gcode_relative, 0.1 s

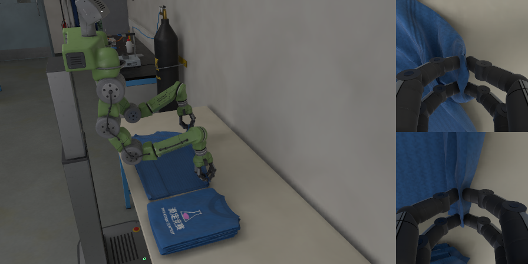R 482 -264 46, 20 0 -98, 98 -1 20, 0, tips 18 -8 144, 18 7 144, -18 8 144, -18 -7 144. L 543 197 104, 20 -7 -98, 92 -33 21, 1, tips 18 9 144, 18 -8 143, -18 -8 143, -18 8 143. Base. Camera -18 -1499 982, 31 84 -46, 94 -35 0

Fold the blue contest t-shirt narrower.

T1 G91 G1 X-3.5 Y-0.4 Z3.0 A0.3 B-1.6 C0.0 S0.0
T2 G91 G1 X-8.4 Y1.0 Z8.5 A-0.5 B-1.2 C2.1 S0.0
